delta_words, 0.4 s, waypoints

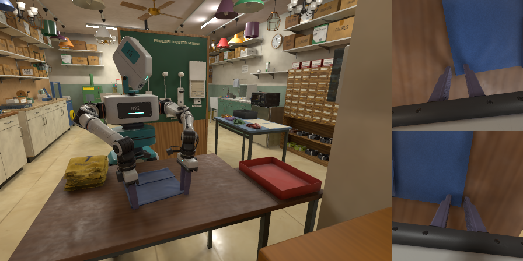R -256 490 716, 7 100 7, 48 3 -88, 31. L -52 490 824, -8 100 -1, -47 -3 88, 31. Base. Camera 1306, 0 24 97, 100 0 0

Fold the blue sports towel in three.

R left 1 down 2 away 2 tipaway 0 close 10 L left 1 down 2 away 2 tipaway 0 close 10 B500500500
